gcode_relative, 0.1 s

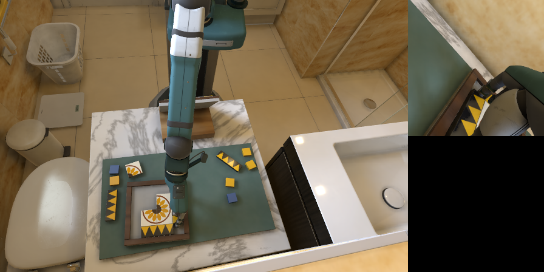R 755 -30 38, 3 -14 -99, 99 13 1, 67, tips 15 -9 124, 15 101 125, 7 45 62. Base. Camera 936 -12 822, -49 7 -87, -1 100 9

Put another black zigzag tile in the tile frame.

G91 G1 X0.0 Y0.0 Z0.0 A0.0 B0.0 C0.0 S67.5
M100 (thumb) 0.0 -2.5 -1.1
M100 (index) 0.0 2.9 -1.0
